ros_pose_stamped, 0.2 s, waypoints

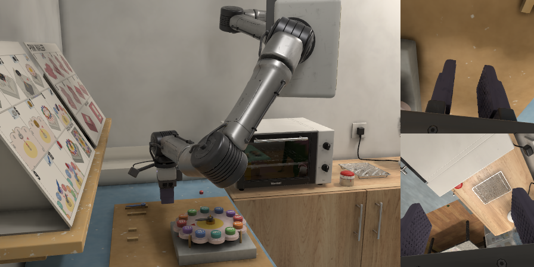R 48 -622 488, 0 0 -100, 0 -100 0, 94. L 391 229 87, -1 0 -100, 43 -90 0, 28. Base. Camera -22 1325 542, 26 -94 -21, -96 -27 -1
right_pose: {position: {x: 0.0480, y: -0.6224, z: 0.4880}, orientation: {x: 1.000, y: 0.000, z: 0.000, w: 0.000}}
right_gripper: {position: 0.0940}
left_pose: {position: {x: 0.3913, y: 0.2292, z: 0.0870}, orientation: {x: -0.976, y: -0.219, z: 0.003, w: 0.000}}
left_gripper: {position: 0.0279}
base: {forward: 0.0000, left: 0.0000, turn_left: 0.000}

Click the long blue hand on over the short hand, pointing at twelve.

right_pose: {position: {x: 0.0479, y: -0.6224, z: 0.4880}, orientation: {x: 1.000, y: 0.000, z: 0.000, w: 0.000}}
left_pose: {position: {x: 0.4334, y: 0.1994, z: 0.0750}, orientation: {x: -0.976, y: -0.220, z: 0.001, w: 0.000}}
